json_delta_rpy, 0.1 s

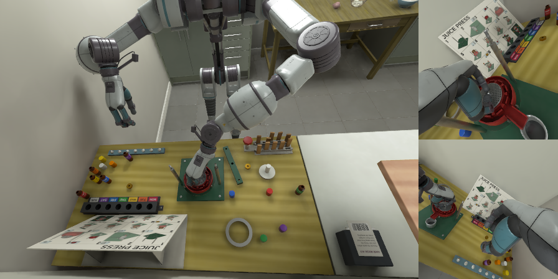R 540 -351 347, 1 0 -100, 100 0 1, 41, tips 21 27 153, 34 89 154, 9 88 155. L 716 -102 97, 7 -4 -100, -86 51 -9, 1, tips 24 -42 133, 27 -71 136, 9 -55 79. Base. Camera 1045 54 899, -55 -12 -82, -2 99 -13

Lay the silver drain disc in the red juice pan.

{"left": {"grip": 0.03, "thumb": {"thumb_x": 0.0, "thumb_y": 1.4, "thumb_z": 0.1}, "index": {"index_x": -0.7, "index_y": -2.5, "index_z": 0.3}}}
